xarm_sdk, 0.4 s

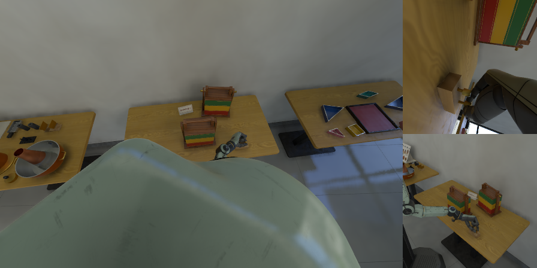R 594 80 816, 56 -66 -50, 76 65 0, 0, tips 20 43 148, 21 72 150, 8 52 83, -14 49 74. Head 43 63. Camera 77 44 1728, 34 31 -89, 68 -73 0
arm.set_servo_cartesian([594.3, 79.8, 816.2, 179.5, 60.0, 129.9])
arm.set_gripper_position(0)
arm.move_thumb(19.6, 43.4, 148.3)
arm.move_index(21.2, 72.4, 149.7)
arm.move_middle(8.2, 52.3, 82.9)
arm.move_ring(-13.9, 48.8, 73.6)
head.move(42.9, 62.5)

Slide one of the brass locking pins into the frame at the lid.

arm.set_servo_cartesian([593.8, 82.8, 857.4, 180.7, 57.5, 130.9])
arm.move_thumb(21.6, 60.3, 142.6)
arm.move_index(23.4, 56.7, 144.6)
arm.move_middle(8.2, 52.5, 76.5)
arm.move_ring(-13.9, 50.7, 68.6)
